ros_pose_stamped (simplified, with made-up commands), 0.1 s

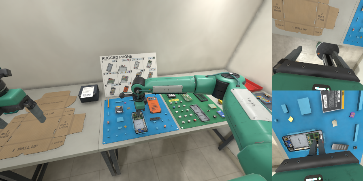R 565 -114 24, 1 1 -100, 100 0 1, 7. L 432 324 236, 0 0 -100, 0 -100 0, 110. Base. Camera 139 -16 550, 77 -15 -62, -19 -98 0
right_pose: {position: {x: 0.5655, y: -0.1137, z: 0.0240}, orientation: {x: -0.707, y: -0.708, z: -0.005, w: 0.001}}
right_gripper: {position: 0.0071}
left_pose: {position: {x: 0.4319, y: 0.3237, z: 0.2360}, orientation: {x: 1.000, y: 0.000, z: -0.001, w: 0.000}}
left_gripper: {position: 0.1100}
base: {forward: 0.0000, left: 0.0000, turn_left: 0.000}

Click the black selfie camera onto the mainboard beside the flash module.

right_pose: {position: {x: 0.5653, y: -0.1138, z: 0.0216}, orientation: {x: -0.707, y: -0.708, z: -0.005, w: 0.001}}
right_gripper: {position: 0.0070}
base: {forward: 0.0000, left: -0.0001, turn_left: 0.000}
